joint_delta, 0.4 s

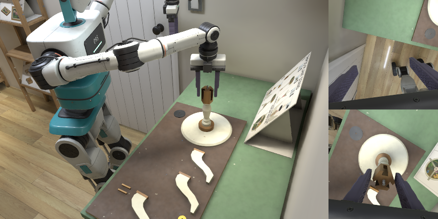R joints 103 3 -105 43 -71 89 130, 602 -67 1014, 0 0 -100, 100 -2 0, 57. L joints -29 135 35 102 127 -80 34, 432 297 1098, 0 0 -100, 0 -100 0, 128. Torso joints 383. Base. Camera 598 -972 1652, -15 77 -62, 99 14 -8

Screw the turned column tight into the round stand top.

R490502531497472513032500 B500500500
